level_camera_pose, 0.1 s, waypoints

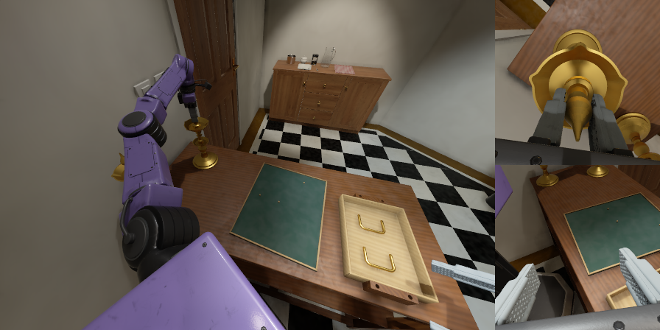R 334 364 32, -65 55 53, 58 -9 81, 94. L -250 408 702, 0 100 0, 24 0 -97, 29. Base. Head 48 46. Camera 694, 0 72 69, 100 0 0
R584591258435555553558491581094 L438602425500600500524500403029 B500500500 E500500

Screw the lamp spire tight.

L438602425500600500506500400023 E496499
